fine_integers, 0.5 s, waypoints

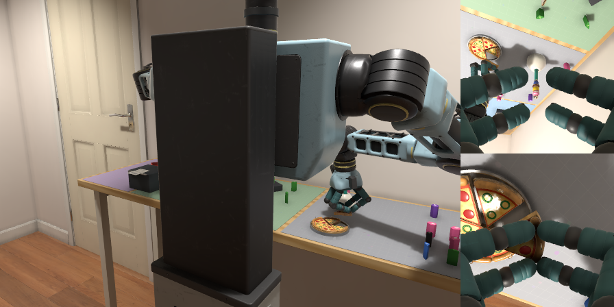R 422 -90 847, 9 -10 -99, 65 -74 14, 1, tips 19 -9 109, 19 8 109, -19 7 109, -19 -9 108. L 473 209 1092, 14 -35 -93, 93 37 0, 12, tips 19 14 108, 19 -15 109, -19 -14 109, -19 15 110. Base. Camera -556 -336 1245, 81 54 -22, 56 -83 -1
42168,-9044,84716,28171,10641,792,97,1864,-920,10871,1857,797,10882,-1857,694,10881,-1857,-859,10803,47307,20859,109159,15689,23245,-3066,1241,1857,1407,10841,1857,-1454,10879,-1857,-1394,10863,-1857,1496,10955,0,0,0

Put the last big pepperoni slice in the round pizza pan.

42240,-9150,81238,27130,10218,1355,8,1865,-671,10670,1857,294,10481,-1857,458,10725,-1857,-456,10511,47312,20871,109155,15687,23242,-3071,1261,1857,1379,10812,1857,-1398,10860,-1857,-1403,10856,-1857,1536,10901,-6,0,-1
